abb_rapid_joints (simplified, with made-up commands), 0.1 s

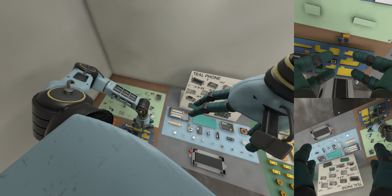R joints 120 31 -79 121 127 -98 5, 280 -55 488, 0 0 -100, 0 100 0, 112, tips 19 -66 131, 19 66 131, -19 66 131, -19 -66 131. L joints 49 58 -100 119 -121 62 10, 253 183 40, -17 -11 -98, 53 -85 0, 28, tips 19 22 109, 19 -22 109, -19 -22 109, -19 22 109. Torso joints 884. Base. Camera 109 43 718, 43 32 -84, 60 -80 0
T_ROB_R: MoveAbsJ [120.4,31.4,-78.8,121.3,126.6,-98.0,5.2], v10, fine, tool0;
T_ROB_R: g_MoveTo 111.7;
T_ROB_R: Set_thumb [18.6,-65.8,131.2];
T_ROB_R: Set_index [18.6,65.7,131.2];
T_ROB_R: Set_middle [-18.6,65.7,131.2];
T_ROB_R: Set_ring [-18.6,-65.7,131.2];
T_ROB_L: MoveAbsJ [49.3,58.3,-100.5,118.9,-121.5,62.0,9.7], v10, fine, tool0;
T_ROB_L: g_MoveTo 28.2;
T_ROB_L: Set_thumb [18.6,22.2,109.1];
T_ROB_L: Set_index [18.6,-22.2,108.8];
T_ROB_L: Set_middle [-18.6,-22.4,108.9];
T_ROB_L: Set_ring [-18.6,22.2,109.1];
Set_torso [883.9];
Set_base [0.0,0.0,0.0];

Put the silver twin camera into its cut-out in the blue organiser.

T_ROB_L: MoveAbsJ [48.5,57.9,-100.8,117.5,-122.1,60.4,9.2], v60, fine, tool0;
T_ROB_L: Set_thumb [18.6,22.2,109.0];
T_ROB_L: Set_index [18.6,-21.6,108.7];
T_ROB_L: Set_middle [-18.6,-22.4,108.8];
T_ROB_L: Set_ring [-18.6,22.2,109.0];
Set_base [-0.2,0.1,0.0];
